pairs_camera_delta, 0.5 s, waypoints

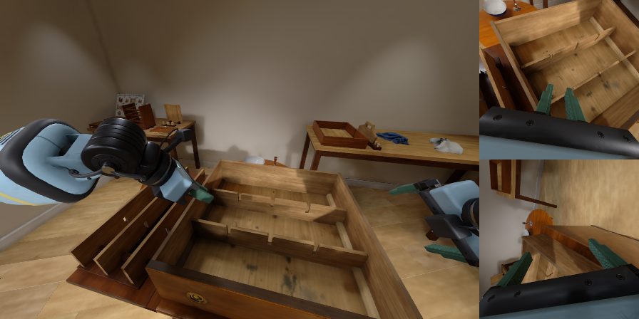R 379 127 344, 15 32 93, 29 89 -35, 110. L -87 87 398, 50 51 70, 59 40 -70, 24. Base. Head 13 30. Camera 1351, 0 -87 -50

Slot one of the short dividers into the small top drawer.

R: position x=+0 y=+0 z=+0 | L: position x=-113 y=-7 z=+27 rotation rx=+0.0 ry=-30.8 rz=-17.4 | base forward=+0 left=+0 turn_left=+0.0
